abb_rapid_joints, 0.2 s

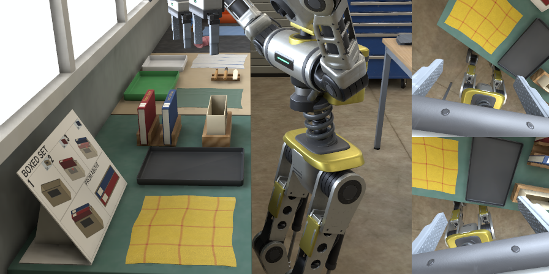R joints 147 38 -114 99 -46 98 -125, 367 -169 467, 0 0 -100, -1 -100 0, 110. L joints 152 22 -120 82 -36 100 -132, 387 116 519, 0 0 -100, 0 -100 0, 110. Torso joints 464. Base. Camera 787 1311 826, -29 -87 -40, -95 32 -3
T_ROB_R: MoveAbsJ [147.3,38.0,-114.4,98.8,-45.6,98.2,-125.3], vmax, fine, tool0;
T_ROB_R: g_MoveTo 110.0;
T_ROB_L: MoveAbsJ [152.1,22.2,-120.3,81.7,-35.5,99.7,-131.6], vmax, fine, tool0;
T_ROB_L: g_MoveTo 110.0;
Set_torso [464.2];
Set_base [0.0,0.0,0.0];

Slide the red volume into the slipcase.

T_ROB_R: MoveAbsJ [147.2,40.8,-116.6,100.5,-47.4,97.5,-121.3], vmax, fine, tool0;
T_ROB_R: g_MoveTo 75.7;
T_ROB_L: MoveAbsJ [152.1,22.1,-120.3,81.7,-35.5,99.7,-131.7], vmax, fine, tool0;
